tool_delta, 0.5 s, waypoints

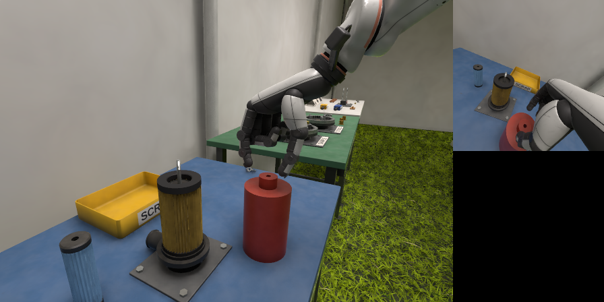R 79 176 464, -13 98 -17, -79 -1 61, 36, tips 21 27 176, 22 107 178, 9 62 104, -14 58 91, -31 56 81. Camera 383, 0 31 95, 100 0 0

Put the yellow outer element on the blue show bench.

R583567497503500488529t500480500i500519500m500500500r500500501l501500503
